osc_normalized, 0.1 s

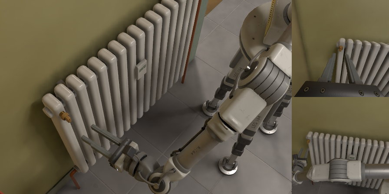R 517 -492 738, -26 -96 -10, -96 27 0, 30. Camera 828 -235 1589, -48 -15 -86, -33 94 2

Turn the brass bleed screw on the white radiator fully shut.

done
